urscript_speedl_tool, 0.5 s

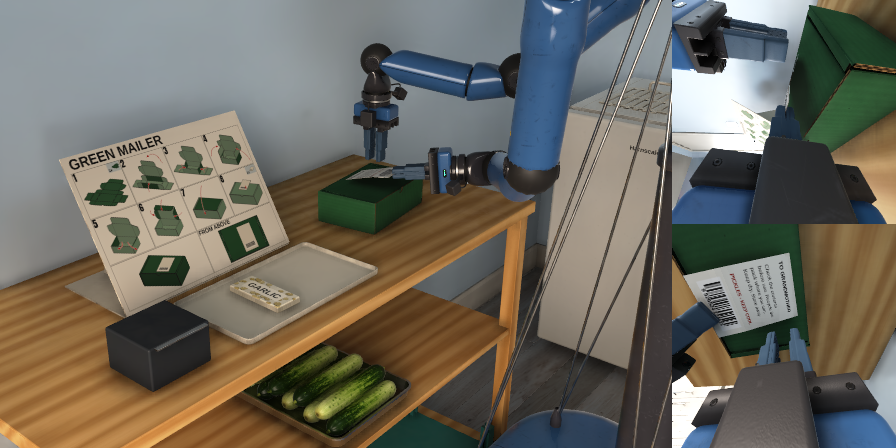R 93 619 1869, 0 100 0, -84 0 54, 18. L 141 631 1779, -97 12 21, 11 99 -7, 0. Base. Camera 731, 0 39 92, 100 0 0

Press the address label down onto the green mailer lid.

speedl(in_tool([0.100, 0.002, 0.035, 0.00, 0.00, 0.00]), a=5) # right
rq_move(205) # right
speedl(in_tool([0.000, 0.025, -0.001, -0.02, 0.00, -0.01]), a=5) # left
rq_move(254) # left
set_base([0.000, 0.000, 0.000])
